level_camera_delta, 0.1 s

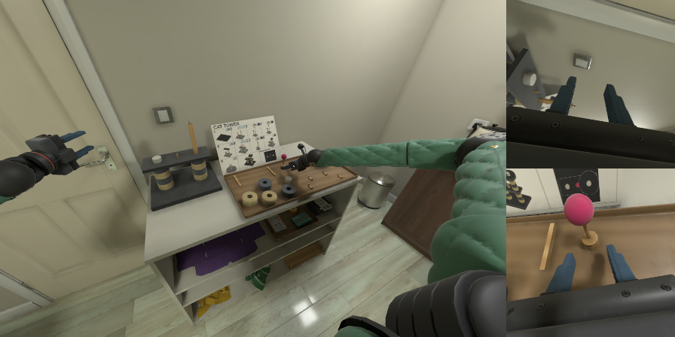R 212 562 842, -46 64 61, 80 0 60, 48. L -568 247 520, 6 0 100, 0 -100 0, 44. Base. Head -22 34. Camera 1468, 0 57 82, 100 0 0

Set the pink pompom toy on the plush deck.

R491509514 L500500500500500500500 E501500
